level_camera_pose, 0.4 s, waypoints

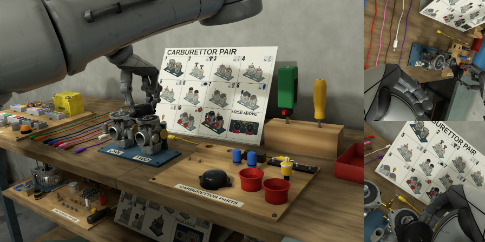R -123 222 877, 0 100 -1, 63 1 78, 52, tips 13 15 134, 26 84 136, 6 83 135, -11 46 60. L -415 116 1093, 28 -18 -94, -47 -88 3, 22, tips 15 -31 134, 25 -69 136, 6 -70 135, -11 -70 131. Base. Camera 1204, -2 30 95, 100 8 0
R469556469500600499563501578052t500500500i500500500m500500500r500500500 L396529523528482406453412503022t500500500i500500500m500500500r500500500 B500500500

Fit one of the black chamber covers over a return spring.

R454555490500600500563500578037t500512499i499494499m500495499r500499501 Lt500500501
